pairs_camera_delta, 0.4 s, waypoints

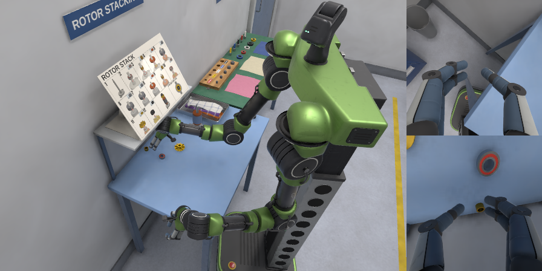R -266 52 1520, -44 64 63, -36 52 -77, 36, tips 0 -27 145, 12 26 146, -12 27 147. L -134 383 1100, -49 59 64, -13 -78 62, 24, tips 0 21 146, 12 -20 147, -12 -20 146. Base. Camera 1153, 2 -71 -70

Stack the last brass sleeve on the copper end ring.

R: position x=-63 y=-4 z=+4 rotation rx=-0.1 ry=+1.0 rz=+1.2 grip=-1 thumb thumb_x=+0 thumb_y=+0 thumb_z=+0 index index_x=+0 index_y=+0 index_z=+0 middle middle_x=+0 middle_y=-1 middle_z=+0 | L: position x=+0 y=+0 z=+0 rotation rx=+0.0 ry=+0.0 rz=+0.1 thumb thumb_x=+0 thumb_y=+0 thumb_z=+0 index index_x=+0 index_y=+0 index_z=+0 middle middle_x=+0 middle_y=+1 middle_z=+0 | base forward=+0 left=+0 turn_left=+0.0
